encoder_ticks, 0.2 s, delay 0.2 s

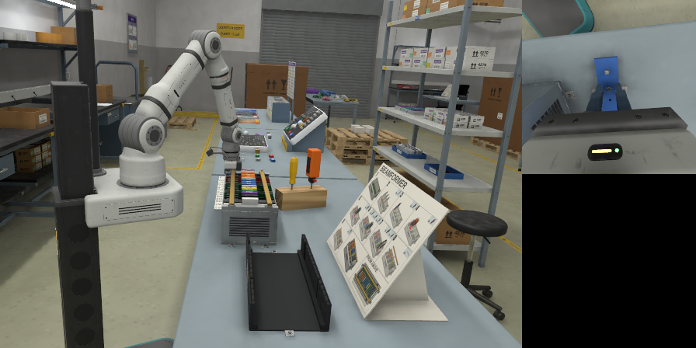R joints -26 40 121 0 20 51, 459 198 29, 0 0 -100, 42 91 0, 22. Torso joints 594. Base. Camera -250 -1379 549, 46 85 -26, 88 -46 5
1748,2500,3420,2051,2270,2631,22,594,0,0,2048

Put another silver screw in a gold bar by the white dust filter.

1748,2503,3419,2051,2267,2631,0,594,0,0,2048
